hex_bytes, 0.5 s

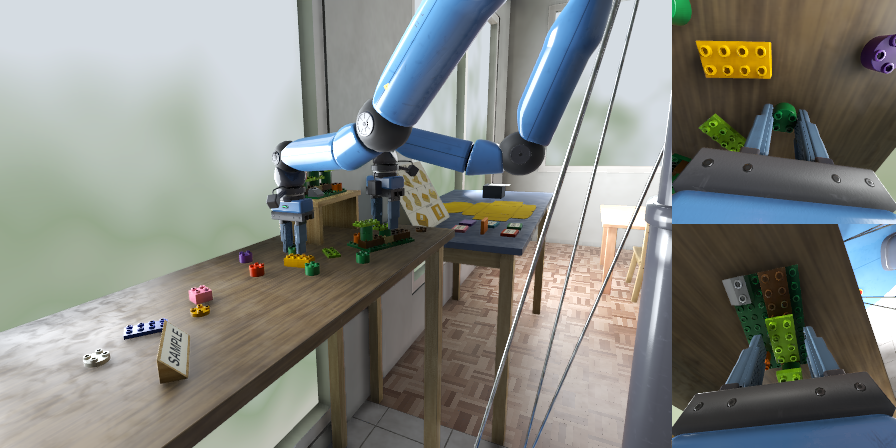R 121 228 1052, -1 100 0, 60 0 -80, 50. L -113 266 975, 0 100 0, -85 0 53, 30. Base. Camera 1198, -1 21 98, 100 4 0

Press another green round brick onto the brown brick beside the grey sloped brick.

AAB7727018078019548BD5AA6485437FE8168D2FF7800800800
